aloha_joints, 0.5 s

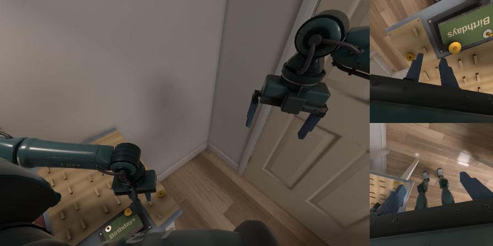R joints 97 25 -86 93 -83 97 -111, 464 -74 335, 0 0 -100, 0 -100 0, 110. L joints 41 65 -77 131 -127 79 -88, 282 239 85, 0 0 -100, -43 90 0, 34. Torso joints 500. Base. Head 20 43. Camera 107 29 628, 69 25 -68, 34 -94 0
[0.722, 1.133, -1.352, 2.281, -2.209, 1.382, -1.530, 0.31, 1.691, 0.442, -1.496, 1.629, -1.455, 1.690, -1.944, 1.00, 0.500, 0.000, 0.000, 0.000, 0.352, 0.751]

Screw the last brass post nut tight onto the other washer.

[0.645, 1.036, -1.233, 2.195, -2.215, 1.443, -0.766, 0.31, 1.691, 0.442, -1.496, 1.628, -1.454, 1.690, -1.944, 1.00, 0.500, 0.000, 0.000, 0.000, 0.349, 0.750]
